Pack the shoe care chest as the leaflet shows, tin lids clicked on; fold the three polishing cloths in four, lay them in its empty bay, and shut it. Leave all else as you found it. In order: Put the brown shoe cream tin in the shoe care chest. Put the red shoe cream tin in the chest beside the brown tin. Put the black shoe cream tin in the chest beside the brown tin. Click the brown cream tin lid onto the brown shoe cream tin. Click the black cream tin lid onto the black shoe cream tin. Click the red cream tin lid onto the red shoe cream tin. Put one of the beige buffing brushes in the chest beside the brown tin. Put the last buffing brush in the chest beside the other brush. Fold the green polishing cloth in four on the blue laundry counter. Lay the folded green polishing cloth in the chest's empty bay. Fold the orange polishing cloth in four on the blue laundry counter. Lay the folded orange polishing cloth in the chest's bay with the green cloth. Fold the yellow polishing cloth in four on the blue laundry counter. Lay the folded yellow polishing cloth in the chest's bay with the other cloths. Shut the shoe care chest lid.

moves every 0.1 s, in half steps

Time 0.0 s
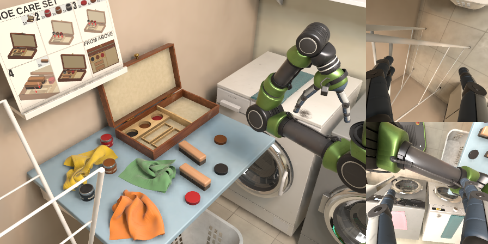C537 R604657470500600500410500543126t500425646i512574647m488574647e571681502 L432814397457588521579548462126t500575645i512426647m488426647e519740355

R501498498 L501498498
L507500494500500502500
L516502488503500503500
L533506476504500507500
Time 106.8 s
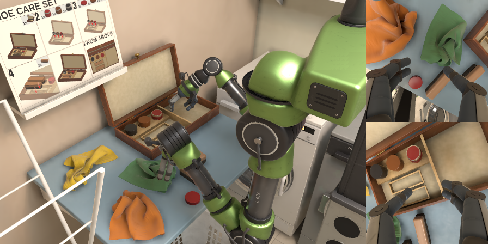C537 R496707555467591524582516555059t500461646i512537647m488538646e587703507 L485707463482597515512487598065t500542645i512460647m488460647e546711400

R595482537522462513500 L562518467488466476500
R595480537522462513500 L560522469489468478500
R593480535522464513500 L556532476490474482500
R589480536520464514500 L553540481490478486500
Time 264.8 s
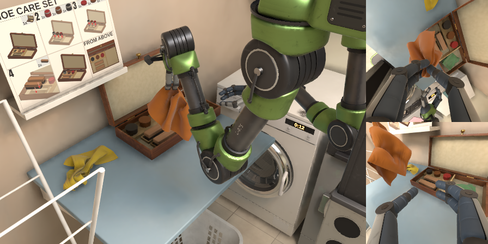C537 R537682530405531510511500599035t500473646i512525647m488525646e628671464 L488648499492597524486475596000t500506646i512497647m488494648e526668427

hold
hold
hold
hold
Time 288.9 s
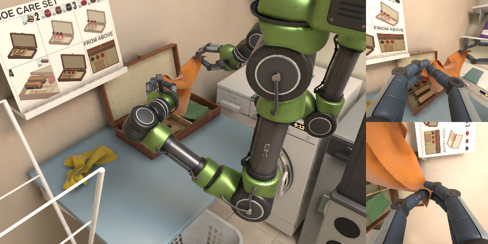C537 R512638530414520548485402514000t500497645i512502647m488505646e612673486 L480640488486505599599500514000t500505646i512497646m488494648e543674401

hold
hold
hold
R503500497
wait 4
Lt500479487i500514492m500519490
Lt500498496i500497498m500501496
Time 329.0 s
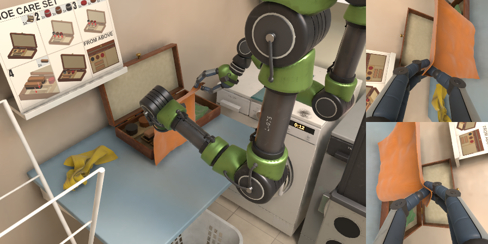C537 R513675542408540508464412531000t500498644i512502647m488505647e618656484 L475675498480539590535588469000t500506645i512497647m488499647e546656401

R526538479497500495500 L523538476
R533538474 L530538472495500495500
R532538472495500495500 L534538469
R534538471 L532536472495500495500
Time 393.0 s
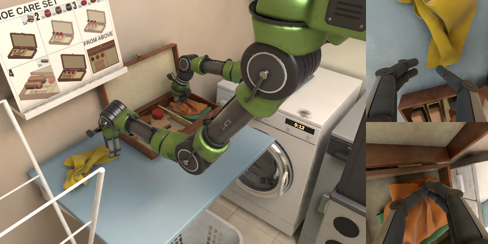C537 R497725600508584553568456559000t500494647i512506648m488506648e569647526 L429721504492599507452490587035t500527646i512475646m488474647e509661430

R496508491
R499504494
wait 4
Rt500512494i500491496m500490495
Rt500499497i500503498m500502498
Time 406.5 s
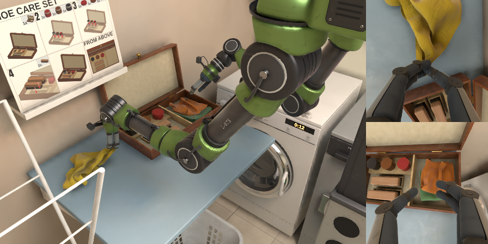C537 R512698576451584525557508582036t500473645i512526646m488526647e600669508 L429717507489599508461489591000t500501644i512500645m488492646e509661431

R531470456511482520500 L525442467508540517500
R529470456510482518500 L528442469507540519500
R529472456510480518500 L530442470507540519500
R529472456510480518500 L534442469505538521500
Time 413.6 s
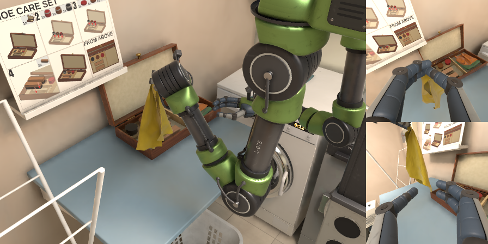C537 R531684516402500481481500598036t500473645i512526646m488526647e626673470 L480637489453537580587535535000t500500643i512500645m488491647e539673405

R501462498e500464500 L501462498e498462500
R501444498e500452500 L502444500e493450506
R502436500e500448500 L502436500e489446507
R502438500e500448500 L504438499e493446506
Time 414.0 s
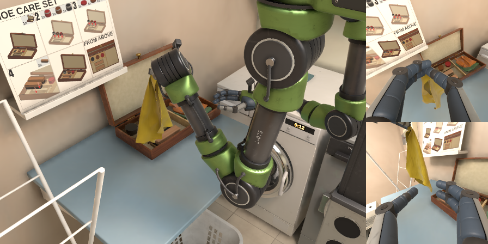C537 R531676516402500481481500598036t500473645i512526646m488526647e627666470 L480628490453537580587535535000t500500643i512500645m488491647e538667406

R502444500e499448502 L503444497e499448502
R501450498e499448502 L501450498e503448497
R501462498e499448502 L501462498e511450493
R501478498
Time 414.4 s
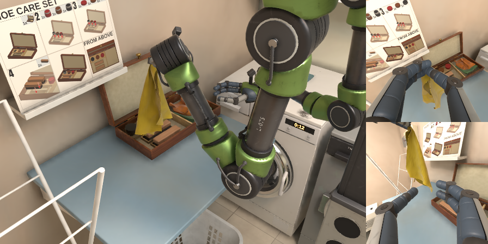C537 R531668516402500481481500598036t500473645i512526646m488526647e627657470 L480620489453537580587535535000t500500643i512500645m488491647e538658406

hold
hold
hold
hold
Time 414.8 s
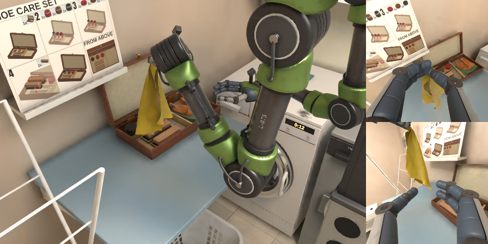C537 R531667516402500481481500598036t500473645i512526646m488526647e626655471 L480620489453537580587535535000t500500643i512500645m488491647e539656405

hold
hold
R499500496500500502500t500505500i500495500m500495500 L504498499
R495504495499500504500 L506498501
R485512489498502511500m500495500 L509498504
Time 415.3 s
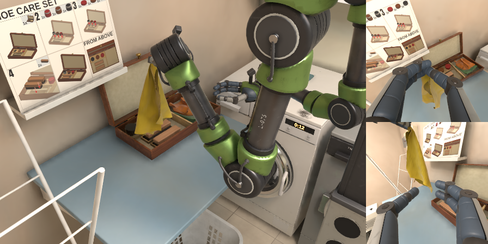C537 R530668515402499481481500598029t500476645i512523646m488523647e627655471 L480620490453537580587535535000t500500643i512500645m488491647e539656405

R478518485497504515500t500501500i500499500m500499500 L512498507
R471526480498504519500t500503499i500498499m500497499 L515498513
R468528477497504523500t500502500i500497500m500498500 L518498516
R464530478498504525500t500503499m500497499 L524498521
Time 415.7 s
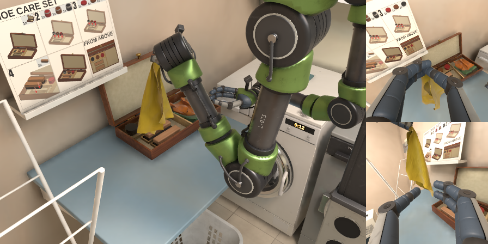C537 R526671513402491483483500598025t500479645i512521646m488520646e627655472 L481620491453537580587535535000t500500643i512500645m488491647e539656405

R463532476498506525500t500506498i500495499m500495498 L528498524
R462530478497506523500t500500501i500499500m500500501 L531498528
R463530476497506523500t500502500i500499500m500498500 L531498528
R464528478497506523500t500497501i500501501m500502501 L531498528
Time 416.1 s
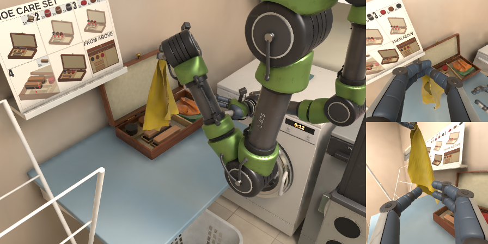C537 R519676509404474487486499599019t500481645i512518646m488518646e625656477 L486620496453537580587535535000t500500643i512500645m488491647e540656406

R464526478497504521500 L531498528
R467522481498504517500 L531498526
R469518483497504515500 L529500526
R474516486499504513500 L526498525
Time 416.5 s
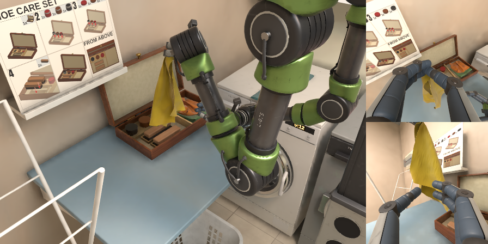C537 R513680506408463490489499599022t500480645i512519647m488519646e620656482 L491620501453537580587535535000t500500643i512500645m488491647e541656406

R476514485499504513500 L525498521
R474512488499504513500 L523498517
R474512488498504511500 L517498512
R474512488498502511500 L513498509
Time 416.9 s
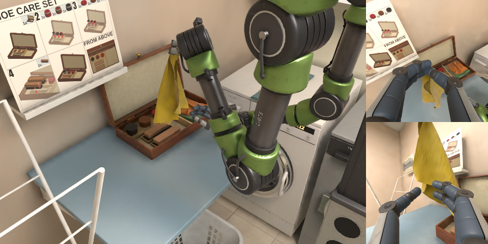C537 R509682504410456492492500600022t500480645i512519647m488519646e615656486 L494620505453537580587535535000t500500643i512500645m488491647e541656407

R479512489498502509500
R484508492500502508500 L507500503
R488504495 L504500499
R495502495
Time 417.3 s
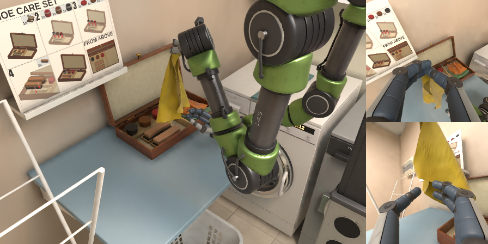C537 R505684503412452494493500600022t500480645i512519647m488519646e610656489 L495620506453537580587535535000t500500643i512500645m488491647e541656407

hold
hold
hold
hold
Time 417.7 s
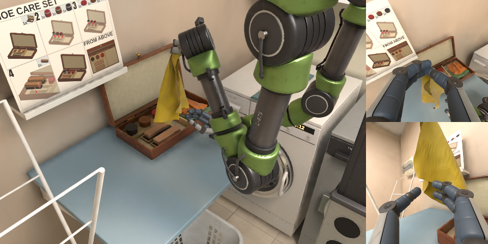C537 R505684503413452494493500600022t500480645i512519647m488519646e609656489 L495620505453537580587535535000t500500643i512500645m488491647e541656407

hold
hold
hold
hold
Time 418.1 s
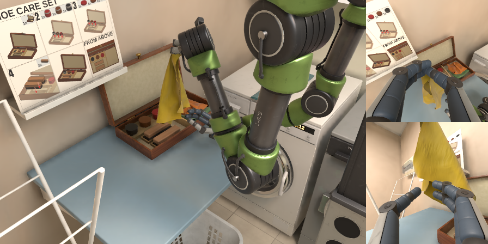C537 R505684503412452494493500600022t500480645i512519647m488519646e609656489 L495620506453537580587535535000t500500643i512500645m488491647e541656407

hold
hold
hold
hold
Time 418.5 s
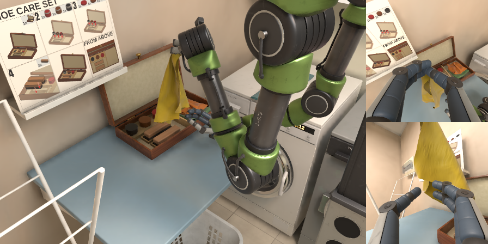C537 R505684503412452494493500600022t500480645i512519647m488519646e609656489 L495620506453537580587535535000t500500643i512500645m488491647e541656407

hold
hold
hold
hold
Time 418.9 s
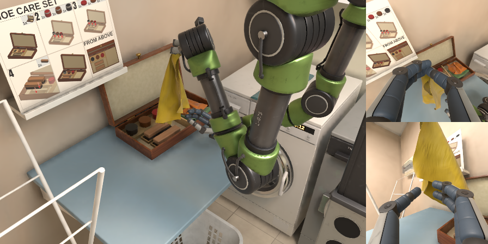C537 R505684503412452494493500600022t500480645i512519647m488519646e609656489 L495620506453537580587535535000t500500643i512500645m488491647e541656407

hold
hold
hold
hold
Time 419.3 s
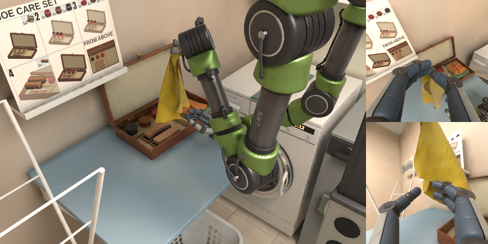C537 R505684503412452494493500600022t500480645i512519647m488519646e609656489 L495620506453537580587535535000t500500643i512500645m488491647e541656407

hold
hold
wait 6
R495500497
R487500497499500502500
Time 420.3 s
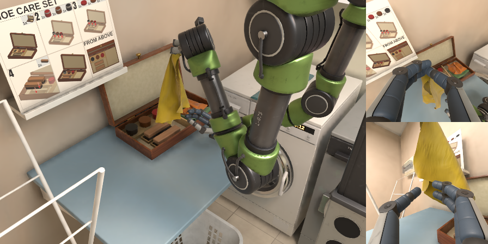C537 R505684503412452494493500600022t500480645i512519647m488519646e609656489 L495620506453537580587535535000t500500643i512500645m488491647e541656407

R474502496
R466504496
R459504493500500502500
R459504493501500504500
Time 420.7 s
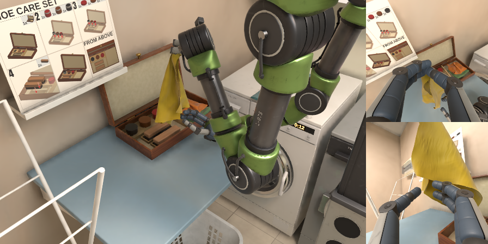C537 R500685502413451494493500600022t500480645i512519647m488519646e603655492 L495620506453537580587535535000t500500643i512500645m488491647e541656407

R464500494499500504500
R470496495499500504500
R476490495499500506500
R481484496499500506500
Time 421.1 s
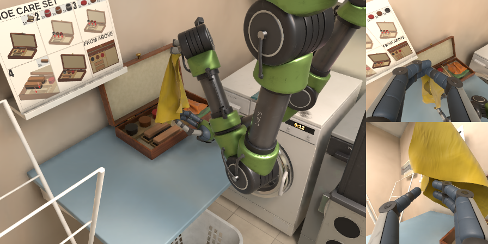C537 R494685501415448494493500600022t500480645i512519647m488519646e596653495 L495620506453537580587535535000t500500643i512500645m488491647e541656407

R487482497499500506500
R494482499499500506500
R500482498499500506500
R502484500
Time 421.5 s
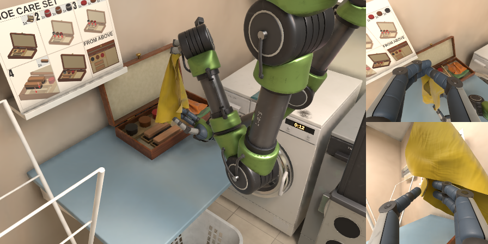C537 R492682501417445495493501600022t500480645i512519647m488519646e593652495 L495620505453537580587535535000t500500643i512500645m488491647e541656407

R502490500501500504500
hold
hold
hold
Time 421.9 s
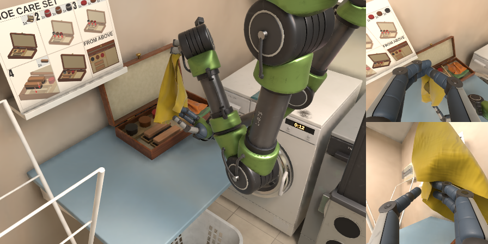C537 R492681501417444494493500600022t500480645i512519647m488519646e593652496 L495620505453537580587535535000t500500643i512500645m488491647e541656407

hold
hold
R503498497
hold
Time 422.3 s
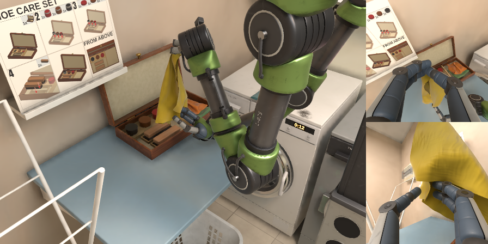C537 R492681501418444494493500600022t500480645i512519647m488519646e593652496 L495620506453537580587535535000t500500643i512500645m488491647e541656407

hold
hold
hold
hold
